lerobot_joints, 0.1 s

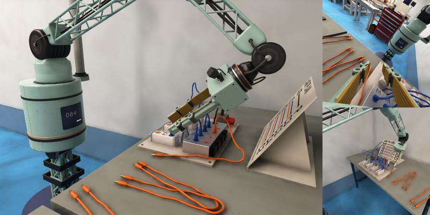R joints 1 63 68 -10 98 -34, 757 -78 941, -76 -16 -64, -44 84 31, 50. Torso joints 155. Base. Camera 1077 -735 1208, -48 83 -29, 87 50 0
{"j1.pos": 1.4, "j2.pos": 63.3, "j3.pos": 68.2, "j4.pos": -10.3, "j5.pos": 98.1, "j6.pos": -33.8, "grip.pos": 29, "t1.pos": 155.0, "forward.pos": 0.0, "left.pos": 0.0, "turn_left.pos": 0.0}

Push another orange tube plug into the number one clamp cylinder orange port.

{"j1.pos": 2.2, "j2.pos": 65.0, "j3.pos": 69.5, "j4.pos": -10.7, "j5.pos": 100.0, "j6.pos": -27.2, "grip.pos": 29, "t1.pos": 155.0, "forward.pos": 0.0, "left.pos": 0.2, "turn_left.pos": 0.0}
